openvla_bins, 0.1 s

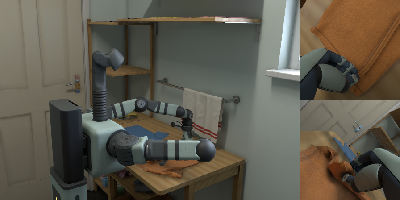R 26 318 1553, -33 72 62, -49 -68 54, 0, tips 14 39 102, 17 51 106, 3 49 105, -11 45 102. L 189 280 1712, -36 71 61, -53 -69 49, 0, tips 14 -37 102, 18 -49 105, 4 -47 104, -10 -45 102. Base. Camera 726, 1 -97 -25

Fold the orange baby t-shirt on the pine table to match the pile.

129 128 128 126 128 126 0 128 128 128 128 128 128 128 128 128 128 128 128 129 128 127 126 128 126 2 128 128 128 128 128 128 128 128 128 128 128 128 128 128 128
